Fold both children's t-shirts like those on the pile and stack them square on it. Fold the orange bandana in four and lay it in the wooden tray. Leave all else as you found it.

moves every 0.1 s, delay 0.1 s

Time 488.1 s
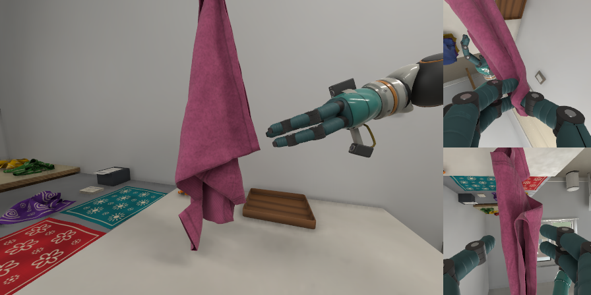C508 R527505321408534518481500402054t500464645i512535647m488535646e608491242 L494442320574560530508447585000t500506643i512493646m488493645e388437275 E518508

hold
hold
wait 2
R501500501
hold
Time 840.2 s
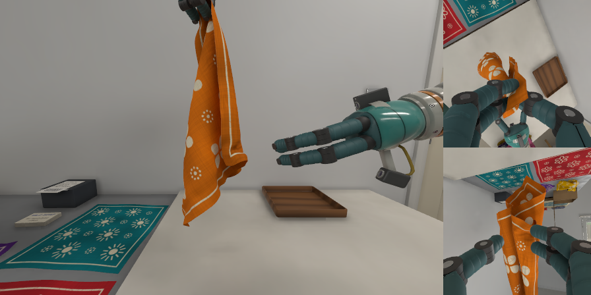C508 R527511311410531530468500405032t500475646i512524647m488524647e633489241 L494457317508595531556469577000t500504643i512494645m488494645e426413261 E500508

R501502498500496500500 L499500499501517504500
R501502498500495500500 L499500499501516504500e497501500
R501502498500495500500 L499500499502516504500
R501502498500495500500t500501500i500499500 L500500499502517504500
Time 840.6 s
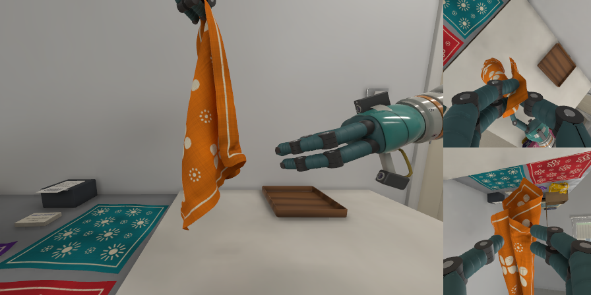C508 R527512310408531522476500403031t500475646i512524647m488523647e632493242 L494457317511595530578473556000t500504643i512494645m488494645e423415262 E500508

R501503498500495500500 L500500500501517504500
R501503498500496500500 L499501500501516504500
R501502498500496500500 L499500500502516504500
R501502498500495500500 L499500499502517504500
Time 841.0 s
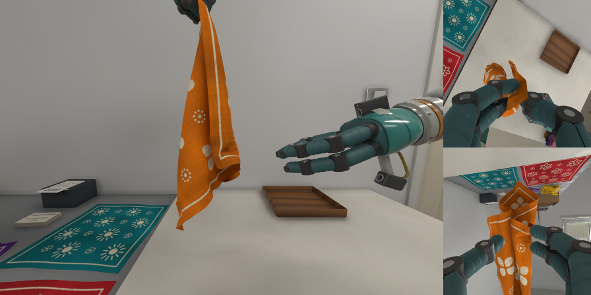C508 R528513309406531516483500401030t500476645i512523647m488523647e631495243 L494457317513595530591477534000t500504643i512494645m488494645e422416263 E500508

R500502499500495500500 L499500499501517504500
R500502499500495500500 L499500499501517504500
R501502499500495500500 L499500500502517503500
R500502499500496500500m500499500 L500500499502516503500
